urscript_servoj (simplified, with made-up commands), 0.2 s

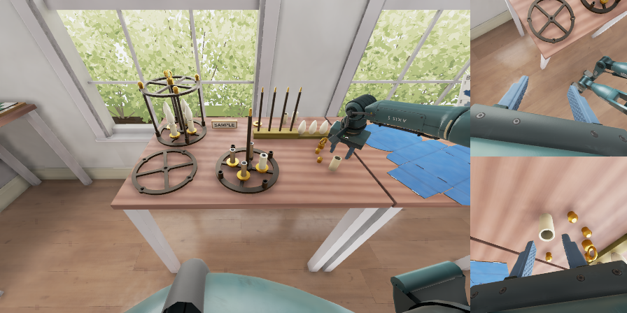R joints 97 62 -113 72 -96 69 -112, 530 -518 89, 14 -21 -97, 83 56 0, 45. L joints 129 75 -104 82 -64 97 -43, 453 433 354, 24 -35 -90, -82 -57 0, 68. Torso joints 379. Base. Camera 112 -18 515, 74 -16 -66, -21 -98 0
right: servoj([1.6879, 1.0876, -1.9663, 1.2585, -1.6769, 1.2082, -1.9486])
right: rq_move(150)
left: servoj([2.2586, 1.3006, -1.8238, 1.4296, -1.1209, 1.6915, -0.7442])
left: rq_move(98)
set_torso([0.379])
set_base([0.000, 0.000, 0.0000])

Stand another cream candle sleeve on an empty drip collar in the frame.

right: servoj([1.6873, 1.0892, -1.9659, 1.2608, -1.6792, 1.2054, -1.9475])
set_base([0.000, 0.000, -0.0001])
